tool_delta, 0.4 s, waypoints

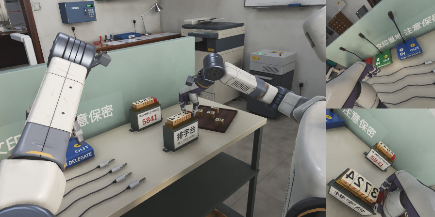R 79 416 913, 1 100 1, -68 0 73, 16, tips 15 25 124, 15 67 125, 6 45 63, -10 43 56, -22 42 51. L -254 283 526, 0 100 0, 87 0 -49, 96, tips 15 12 123, 21 -106 124, 4 -106 125, -13 -107 122, -28 -104 102. Camera 1295, -2 40 92, 100 5 0

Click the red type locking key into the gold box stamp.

R499501498502499500484t504539483i507462482m500500500r500499500l501499500 L502498501500500499500
